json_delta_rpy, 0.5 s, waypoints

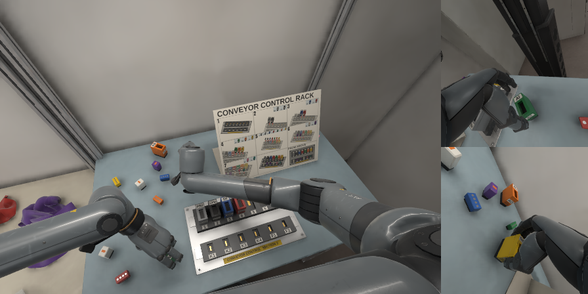R 585 -5 933, 15 -31 -94, 91 41 1, 49, tips 16 15 123, 27 80 125, 6 81 125, -13 40 60. L 270 127 972, -1 0 -100, 62 79 0, 76, tips 17 0 123, 28 -93 125, 6 -93 124, -13 -40 66. Base. Camera 124 -15 1599, 60 -13 -79, -20 -98 0

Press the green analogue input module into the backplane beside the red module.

{"right": {"position": {"x": -39.2, "y": -25.1, "z": 83.7}, "rotation": {"roll": 0.2, "pitch": 0.3, "yaw": -2.0}, "grip": 0.36, "thumb": {"thumb_x": 5.4, "thumb_y": 45.9, "thumb_z": -16.2}, "index": {"index_x": -2.0, "index_y": -24.7, "index_z": -5.0}, "middle": {"middle_x": 0.0, "middle_y": -24.7, "middle_z": -7.1}, "ring": {"ring_x": 0.0, "ring_y": 1.0, "ring_z": -2.3}}, "left": {"position": {"x": -0.3, "y": -0.3, "z": 0.2}, "thumb": {"thumb_x": -0.1, "thumb_y": 0.0, "thumb_z": -0.1}, "index": {"index_x": -0.2, "index_y": -0.6, "index_z": 0.1}, "middle": {"middle_x": 0.0, "middle_y": -0.5, "middle_z": 0.0}, "ring": {"ring_x": -0.1, "ring_y": 0.0, "ring_z": 0.1}}, "base": {"forward": 0.1, "left": 0.0, "turn_left": 0.0}}
